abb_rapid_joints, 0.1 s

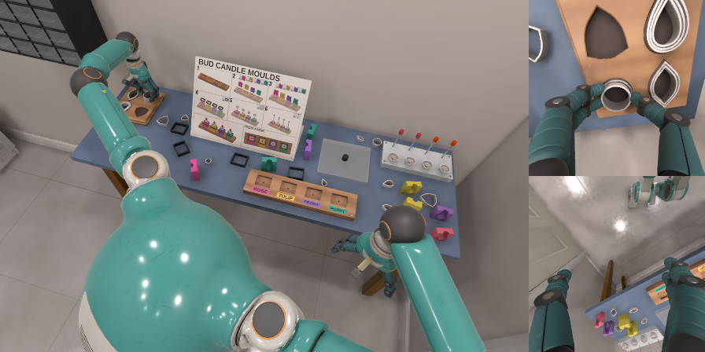R joints 130 103 -68 133 124 -101 -27, 332 -280 211, 0 0 -100, 0 100 0, 126, tips 0 -75 146, 12 74 147, -12 74 147. L joints 118 115 -119 57 -60 75 69, 330 756 43, 2 0 -100, -33 95 -1, 35, tips 0 27 145, 12 -24 146, -12 -26 146. Torso joints 366. Base. Camera -3 -276 929, 39 39 -83, 74 -68 3
T_ROB_R: MoveAbsJ [129.8,103.4,-67.5,133.3,123.8,-100.7,-26.8], vmax, fine, tool0;
T_ROB_R: g_MoveTo 126.1;
T_ROB_R: Set_thumb [0.0,-74.9,145.6];
T_ROB_R: Set_index [11.5,73.6,146.7];
T_ROB_R: Set_middle [-11.5,73.6,146.7];
T_ROB_L: MoveAbsJ [117.6,115.0,-119.2,57.4,-60.0,74.6,68.8], vmax, fine, tool0;
T_ROB_L: g_MoveTo 34.8;
T_ROB_L: Set_thumb [0.0,26.6,145.4];
T_ROB_L: Set_index [11.5,-24.3,146.3];
T_ROB_L: Set_middle [-11.5,-26.3,146.0];
Set_torso [365.7];
Set_base [0.0,0.0,0.0];

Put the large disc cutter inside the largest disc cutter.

T_ROB_L: MoveAbsJ [117.5,115.0,-119.3,57.5,-59.9,74.4,68.8], vmax, fine, tool0;
T_ROB_L: Set_thumb [0.0,28.2,145.4];
T_ROB_L: Set_index [11.5,-24.8,146.3];
Set_base [0.1,-0.1,0.0];
